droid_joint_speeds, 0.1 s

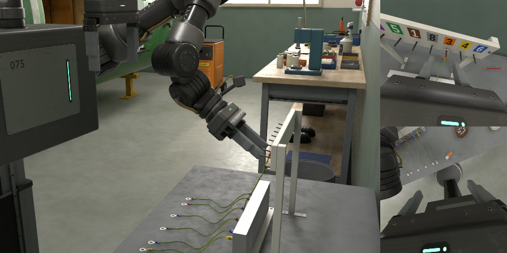R joints 153 2 -99 109 -53 55 -148, 316 22 454, 0 0 -100, 0 -100 0, 110. L joints 124 10 -135 133 -71 -41 40, 562 210 252, 79 12 -61, 15 -99 0, 45. Torso joints 760. Camera 862 -665 574, -46 84 -28, 88 48 0

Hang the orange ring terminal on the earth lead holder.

[-0.01, 0.01, -0.01, 0.01, 0.00, -0.01, 0.00, 0.00, 0.33, 0.27, 0.28, 0.06, 0.26, 0.81, -0.48, 0.36, 0.002]
